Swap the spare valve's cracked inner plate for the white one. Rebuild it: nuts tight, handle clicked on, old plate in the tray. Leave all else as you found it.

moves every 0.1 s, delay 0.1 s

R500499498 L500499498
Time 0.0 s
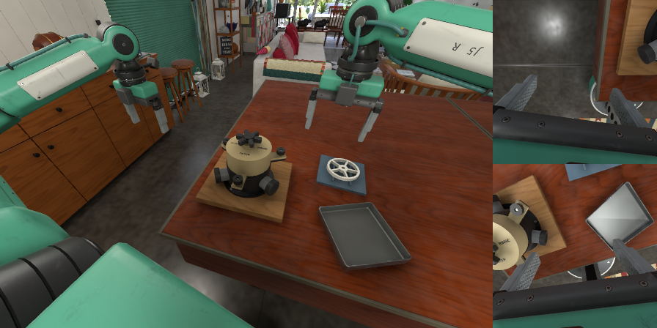C542 R549564352501600500589499454110e609523281 L424576380500600499589500454110e361548318

B499504500
B498515500
R499499499 L499499499 B496528500
B493541500
B491550500
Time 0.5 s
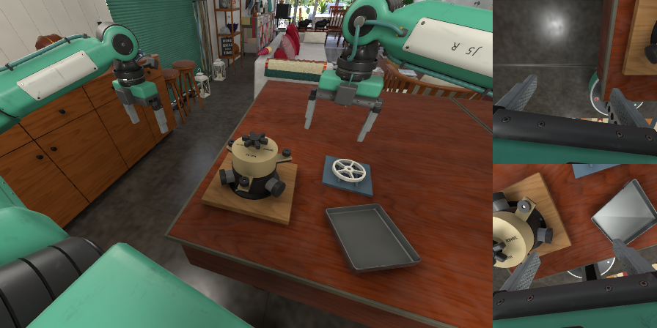C542 R549564352500600500589500454110e610523281 L424576380499600499589500454110e361548318

B491555500
B491556500
B492553500
B493547500
B494537500
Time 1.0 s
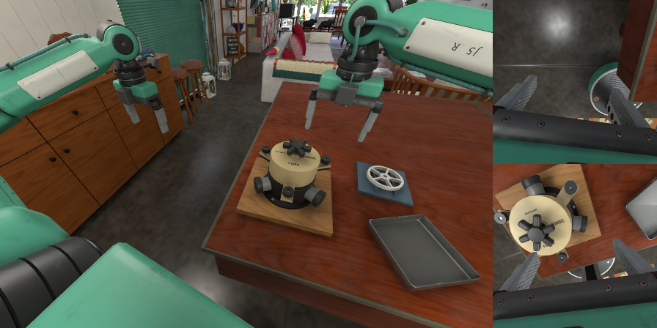C542 R550564352501600499589499454110e612523280 L425576380500600499589499454110e364548317

B496524500
hold
hold
hold
hold
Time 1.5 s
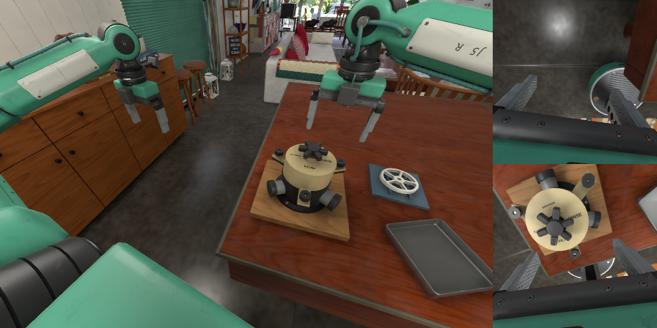C542 R550564352500600500589499454110e610523281 L425576380500600499589500454110e361547319

hold
hold
hold
hold
R496508508500494501490
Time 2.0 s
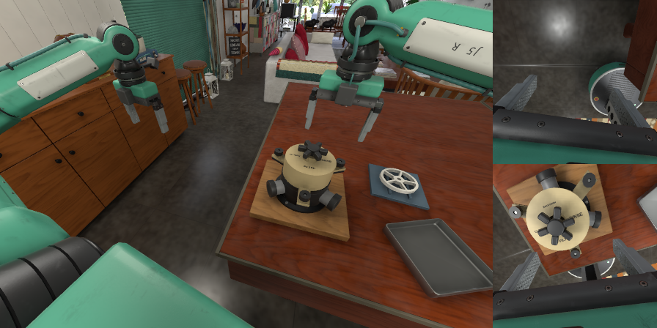C542 R550564352501600499589499454110e609523281 L425576380500600499589500454110e361548318

R489517518501488501500
R488519519501487500500 L499500500
R492514514501490500500
R497506506500494500500
R500501500
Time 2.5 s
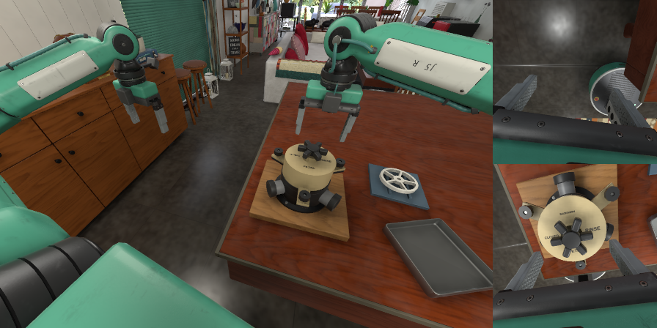C542 R545572360500600500595500470100e604528287 L424576380500600499589499454110e361548318

R501499498501500500500
hold
R500499499
hold
hold
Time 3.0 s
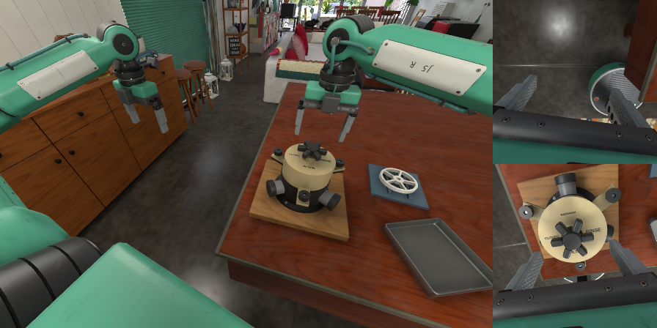C542 R545572360500600500596500471100e603528287 L424576380500600499589500454110e361548318

R501498498
R501498497
hold
R500499498
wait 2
R498515500
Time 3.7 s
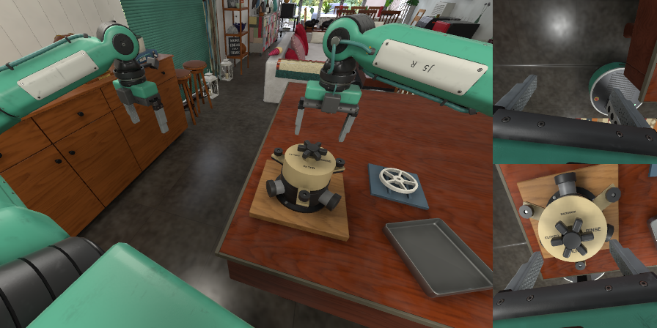C542 R545572360500600500596500471100e604528287 L424576380500600499589500454110e361548318

R497530502
R498532501
R499524499
R500512498
hold
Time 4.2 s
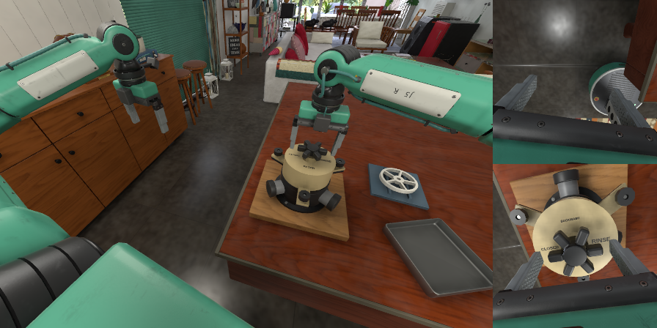C542 R544585360500600500596500471100e604534289 L424576380500600499589500454110e360548318

hold
hold
R500499499500500500460 L500499498500500500460
R500499499500500500460 L500499498500500500460
R501499498500500500460 L501499499500500500460
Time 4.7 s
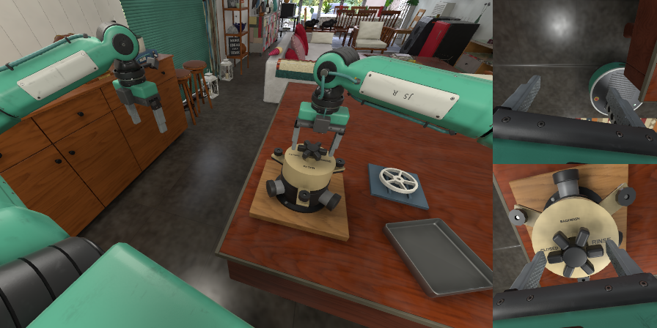C542 R544585361500600500596500471081e604535289 L424576380500600499589499454089e360548318

R501499498500500500490 L501499499500500500464
R501499498500500500490
R500499499500500500490 L500498498
R500498499 L503498497500502500500
R500494498 L516500492501515500500
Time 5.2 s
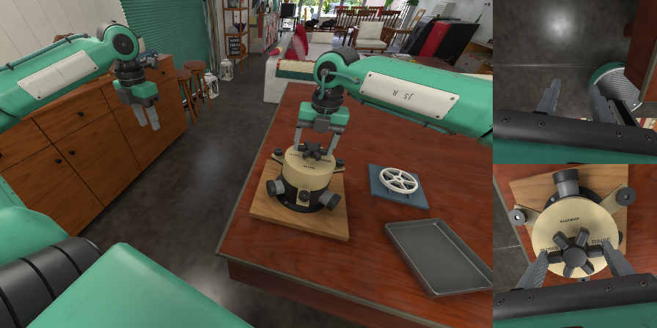C542 R544585361500600500596500471079e604535289 L424576380500600499589499454042e361548318

R501487498500501500500 L532502486501530501500e509494512
R503479495500504501500 L544503481501540501500e513488516
R505477489500510501500 L550504478500546500500e517481518
R512484474500520500500 L552503477500549500500e519476518
R519493459500529500500 L552504477500549500500e523475520
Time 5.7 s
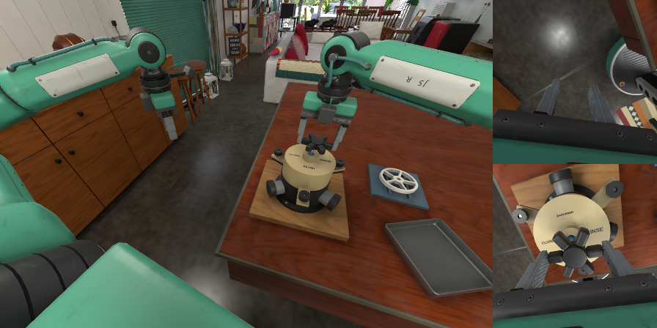C542 R545577357500600500592501460079e605531287 L445578372499600500541500409042e366542324

R525503450500535500500e537491468 L552504477500548500500e527475521
R526511447499538500500e538493464 L552503477500548499500e530476522
R525518447499539500500 L551504477500548499500e534479523
R524522448499540500500 L551504478500548499500e538480524
R524527450499540500500 L551504478500549500500e541481524
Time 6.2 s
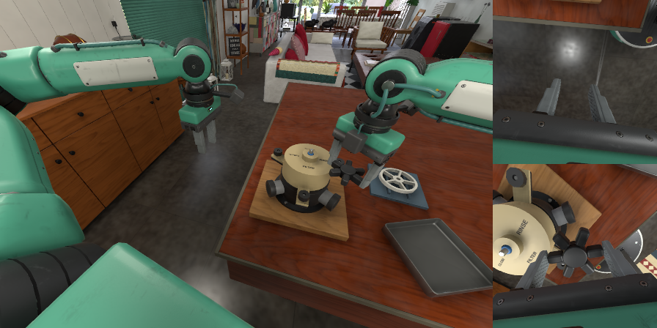C542 R558582331500600501546501411079e624527269 L472581360499600501453500412042e381529336

R523530452500539501500 L552503477500549500500e545482523
R522535454500539501500 L552504477500549499500e547487522
R521539458499539500500 L551504478500548499500e549491521
R517544463499540500500 L551504478500548500500e552494521
R514548469500539500500 L551504478500548500500e554496518
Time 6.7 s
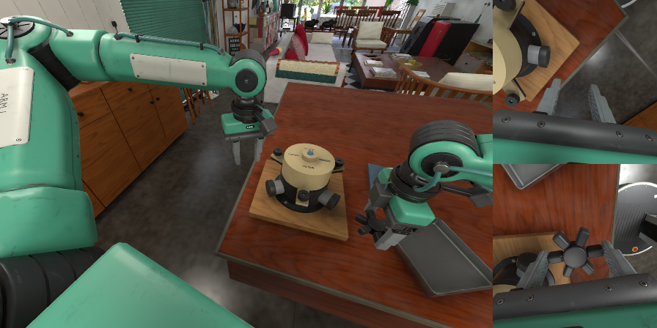C542 R569602307500600500473500404079e639531250 L500584349500600500401500485042e405521348

R510550477500538500500 L551504478500549499500e556499515
R507549485500535500500 L551504478500548499500e555502513
R503543492500529500500 L547503480500544499500e552504510
R500535497500522500500 L541503483500540499500e547506507
R499525499500512500500 L532502486500532499500
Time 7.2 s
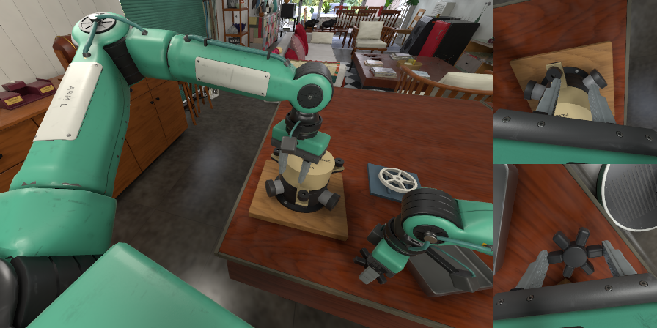C542 R573628298500600499421500438079e644542245 L527586337500600500425500567042e434520356

R499517499 L523501489500523500500
R499508500 L512500494500512500500
R499502500
L499500500500500499500
hold
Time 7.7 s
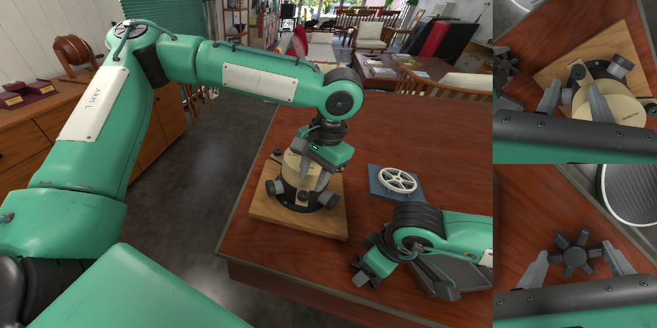C542 R573634298501600500417500444079e644547248 L536587334499600500448500585042e447522357

R499501500500500501521
hold
hold
hold
R499496499 L498500499500499500500
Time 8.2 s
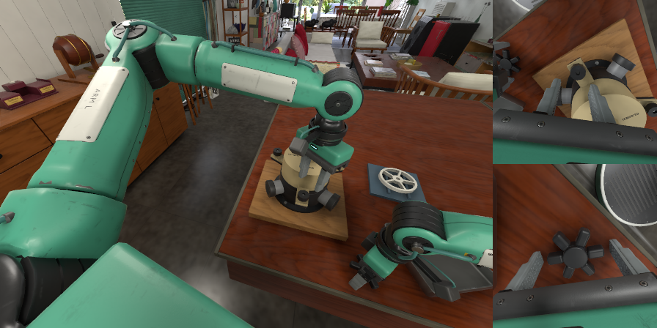C542 R573634298500600500417500444100e644547247 L536587334500600500448500585042e446523357

R499486499 L495510500500496500500
R499475499501502499500 L493521501500493500500e497508503
R499473499500513499500 L495527501500493500500e499511504
R500477499500525500500 L498526500500495500500e503512504
R503481497500535501500 L499523499e504511504
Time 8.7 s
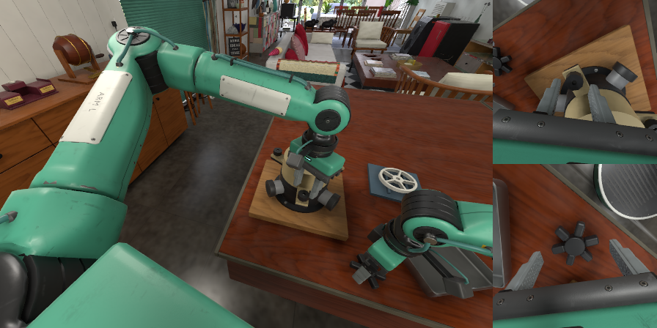C542 R573625298501600500410501456100e644543245 L534596334500600499440500580042e446525358

R505482494500541500500 L500516499
R507484492499544500500 L499508499
R508485491499545500500e505492484
R510487490500545500500e504493483
R510487489500544500500e504494482
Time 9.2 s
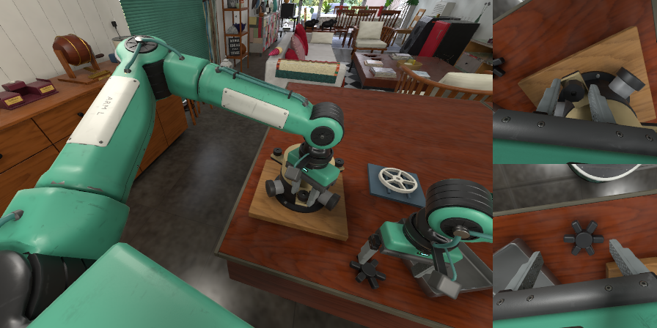C542 R577616295500600500406500534100e646538238 L534603334500600500439500579042e446529359

R510488489500545500500e504495482
R511488489500545500500e503496482
R511489489499544500500e504496481
R511489489499544500500e503497482
R510490489500544500500e503497481
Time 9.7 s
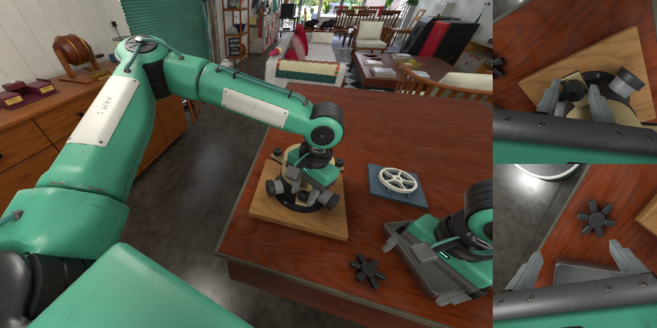C542 R583610289500600499463500593100e649535227 L534602334500600499439500579042e446529359

R510491490500540500500e502497482
R506494493500524500500
hold
hold
hold
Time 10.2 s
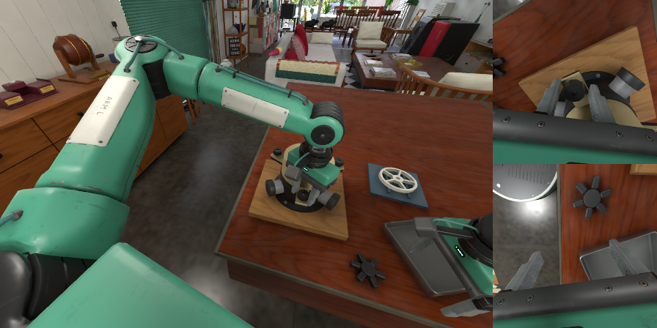C542 R587607286500600500509500600100e650534219 L534602334500600500439500579042e446529359

hold
hold
R498499500 L498499499
L498499499
R498500500 L498499499
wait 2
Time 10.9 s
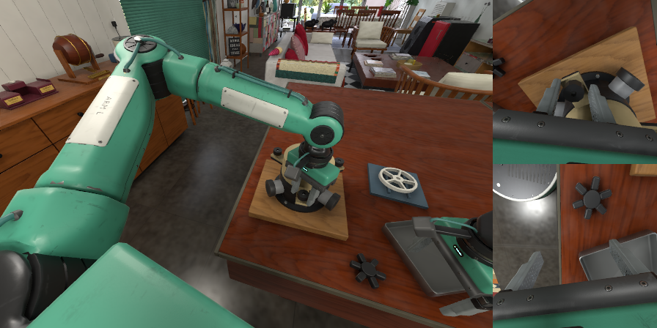C542 R587607286500600500508500600100e649534219 L533602334500600500439500579042e446529359

L500499499
L501499499
hold
hold
L499500500
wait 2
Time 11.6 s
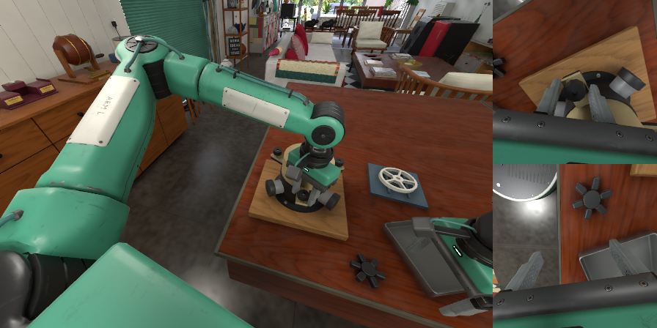C542 R587607286500600500508500600100e649534220 L534602334500600500439500579042e447529359

hold
L499499499500499499460
L499499499500499499460
L499499499500500500460
hold
hold
